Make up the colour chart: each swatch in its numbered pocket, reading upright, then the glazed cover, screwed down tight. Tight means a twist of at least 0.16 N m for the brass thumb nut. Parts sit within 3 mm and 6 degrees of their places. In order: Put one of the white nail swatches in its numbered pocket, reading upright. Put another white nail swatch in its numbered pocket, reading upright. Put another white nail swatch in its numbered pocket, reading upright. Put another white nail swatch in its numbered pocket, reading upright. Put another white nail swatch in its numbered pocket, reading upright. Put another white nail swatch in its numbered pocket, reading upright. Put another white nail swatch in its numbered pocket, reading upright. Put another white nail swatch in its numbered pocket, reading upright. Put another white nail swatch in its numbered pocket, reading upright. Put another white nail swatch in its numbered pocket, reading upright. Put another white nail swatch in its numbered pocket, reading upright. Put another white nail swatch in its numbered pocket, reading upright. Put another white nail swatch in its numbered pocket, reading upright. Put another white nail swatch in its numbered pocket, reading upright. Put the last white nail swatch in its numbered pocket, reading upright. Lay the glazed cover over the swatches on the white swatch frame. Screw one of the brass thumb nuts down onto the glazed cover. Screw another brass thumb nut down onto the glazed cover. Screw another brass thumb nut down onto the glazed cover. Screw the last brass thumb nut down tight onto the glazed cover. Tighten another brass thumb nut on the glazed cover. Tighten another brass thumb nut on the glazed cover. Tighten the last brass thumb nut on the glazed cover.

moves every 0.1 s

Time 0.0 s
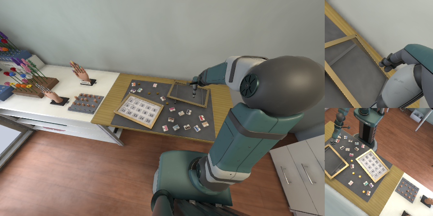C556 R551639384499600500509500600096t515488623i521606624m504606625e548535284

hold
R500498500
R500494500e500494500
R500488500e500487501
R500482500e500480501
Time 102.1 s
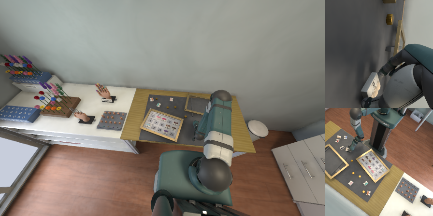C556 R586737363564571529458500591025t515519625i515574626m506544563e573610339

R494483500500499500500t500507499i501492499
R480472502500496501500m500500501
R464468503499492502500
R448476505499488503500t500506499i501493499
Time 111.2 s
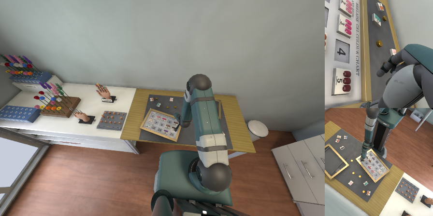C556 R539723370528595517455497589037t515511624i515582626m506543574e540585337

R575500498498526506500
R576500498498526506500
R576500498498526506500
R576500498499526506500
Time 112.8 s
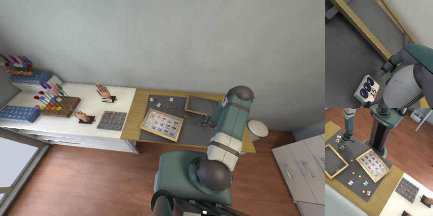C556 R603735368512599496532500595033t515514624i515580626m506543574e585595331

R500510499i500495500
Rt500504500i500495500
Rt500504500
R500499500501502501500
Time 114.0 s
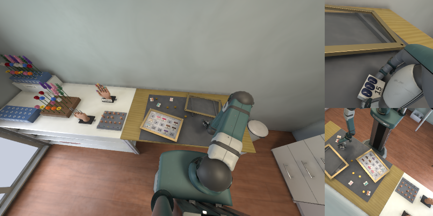C556 R603737368479589541589500546025t515518625i515573625m506543568e590603330

R500503494527523512500m500500497
R500503495523517508500
R500502497515509504500
Rm500500497
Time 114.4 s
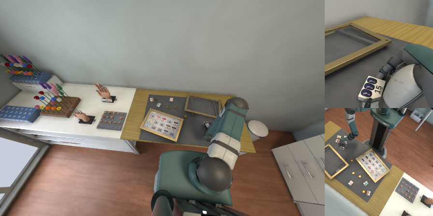C556 R604737367482572567597500526025t515518625i515573625m506543566e591614330

R500501500
R500501500500500500500
Rt501506499i501494499m500501499
R500500500t500502500i500498500m500500501
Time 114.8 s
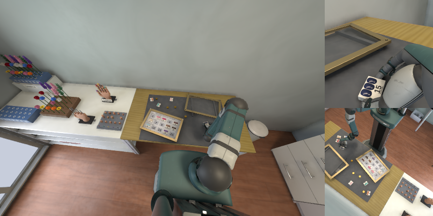C556 R604737367482572567597500526025t515518625i516573625m506544563e591614330

Rt500499500i500501500
Rt500497500i500503500
Rt500495500i500505500
Rt500495500i500506500m500500504
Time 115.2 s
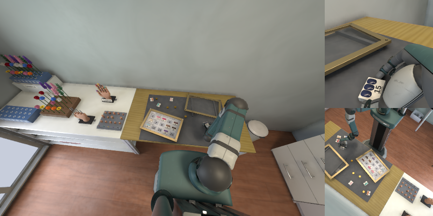C556 R604737367482572567597500526031t515514625i515577625m506544565e591614330

Rt500498500i500504500m500500506
Rm500500506
R500498500m500500506
R500491501499499499500
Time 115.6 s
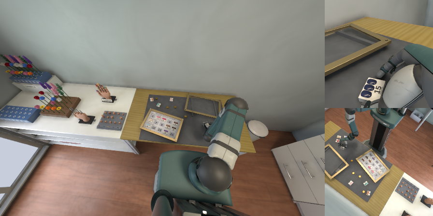C556 R604737367482572567597500526033t515513625i515580625m506543572e591614330

R500484501497497497500
R499481501492491489500
R499484502487483481500
R498489504482475473500
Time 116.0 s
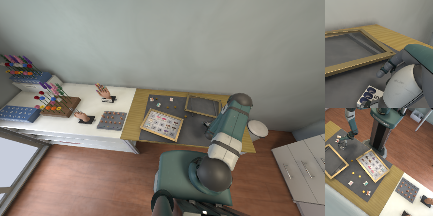C556 R604730367487583554589486543033t515513625i515580625m506543574e591606330

R497494505478470468500
R496497505477467465500
R495499505477465464500
R494500504477465464500
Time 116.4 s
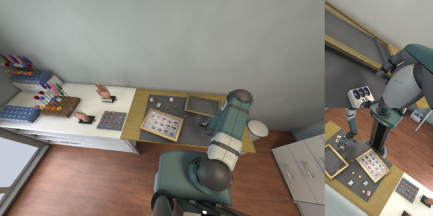C556 R603730368514596525547471583033t515513625i515580625m506543574e588600331

R494501503477465464500
R494501502478465465500
R495502501480466466500
R496505500484471471500
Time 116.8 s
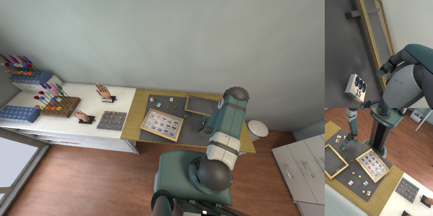C556 R603730368551585515491489599033t515513625i515580625m506543574e583598333

R497508500488478478500
R498510500493487487500
R499511500
R499507500499499499500
